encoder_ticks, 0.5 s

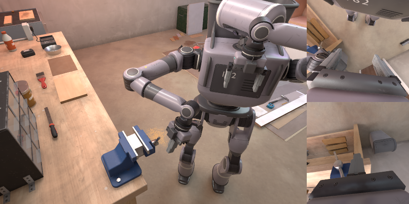R joints 85 46 -92 116 -115 96 -66, 441 -240 60, 26 -25 -93, 69 72 0, 0. L joints 128 7 -82 95 -51 98 -86, 279 -19 321, 0 0 -100, 0 100 0, 94. Torso joints 391. Camera 920 -180 729, -74 -20 -65, -26 97 -1
3015,2571,1007,3367,742,3137,1293,0,3509,2123,1119,3125,1473,3158,1067,94,391

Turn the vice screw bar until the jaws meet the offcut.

3074,2719,1054,3447,807,3166,1205,0,3510,2122,1119,3124,1473,3158,1068,94,391
